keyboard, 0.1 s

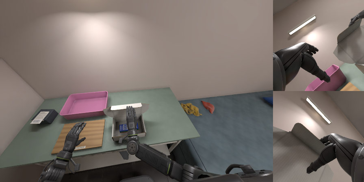R -54 543 356, -14 32 94, -5 -95 32, 81, tips 13 -11 103, 18 93 103, 3 90 105, -11 91 102, -24 88 86. L -314 549 236, 14 53 84, -10 85 -52, 81, tips 12 10 103, 18 -89 104, 3 -90 105, -10 -90 102, -24 -88 86. Base. Head -9 43. Camera 757, 0 68 73, 100 0 0

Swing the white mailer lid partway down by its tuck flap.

R> f6 s3 k4 x2 index 1 -1 0 L> w1
